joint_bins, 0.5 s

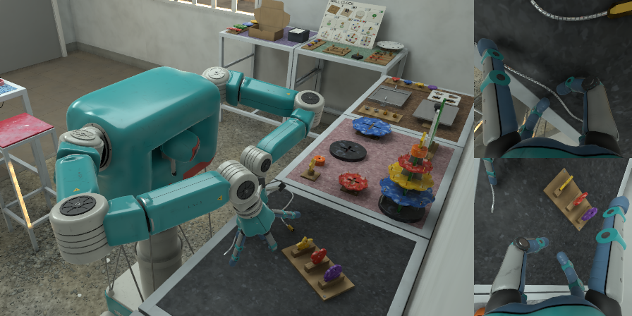R joints 88 60 -69 107 95 -67 94, 495 -132 163, 19 36 -91, 88 -47 1, 23, tips 0 -18 123, 93 0 111, 0 18 123, -93 0 111. L joints 84 35 -84 117 -100 81 105, 342 71 8, 0 1 -100, 100 9 0, 20, tips 0 17 111, 93 0 111, 0 -17 111, -93 0 111. Torso joints 336. Base. Camera 796 -757 817, -45 72 -53, 84 55 3

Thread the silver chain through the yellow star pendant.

128 128 128 128 128 128 128 47 128 128 128 128 128 128 128 128 128 128 128 128 124 127 125 126 123 126 127 40 128 128 128 128 128 128 128 128 128 128 128 128 128 128 128 128
